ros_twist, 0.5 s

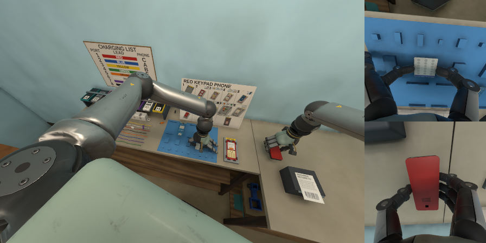R 648 -281 63, 1 0 -100, -24 97 0, 50, tips 0 -35 145, 23 33 146, 0 33 146, -23 33 146. L 498 106 9, 0 0 -100, -25 97 0, 40, tips 0 29 129, 23 -102 129, 0 -28 131, -23 -102 129. Base. Head 27 50. Camera 131 39 687, 57 29 -77, 45 -89 0

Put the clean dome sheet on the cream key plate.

right_twist: {linear: {x: 0.000, y: 0.000, z: 0.000}, angular: {x: 0.00, y: 0.00, z: 0.00}}
right_gripper: {position: 0.035}
right_thumb: {thumb_x: 0.000, thumb_y: 0.000, thumb_z: 0.000}
right_index: {index_x: 0.000, index_y: 0.000, index_z: 0.000}
right_middle: {middle_x: 0.000, middle_y: 0.000, middle_z: 0.000}
right_ring: {ring_x: 0.000, ring_y: 0.000, ring_z: 0.000}
left_twist: {linear: {x: -0.001, y: 0.000, z: 0.003}, angular: {x: 0.00, y: 0.00, z: 0.00}}
left_gripper: {position: 0.036}
left_thumb: {thumb_x: 0.000, thumb_y: -0.003, thumb_z: 0.001}
left_index: {index_x: 0.000, index_y: 0.005, index_z: 0.005}
left_middle: {middle_x: 0.000, middle_y: 0.004, middle_z: 0.002}
left_ring: {ring_x: 0.000, ring_y: 0.006, ring_z: 0.004}
cmd_vel: {linear: {x: 0.000, y: 0.000}, angular: {z: 0.000}}
head: {pan: 0.00, tilt: 0.00}
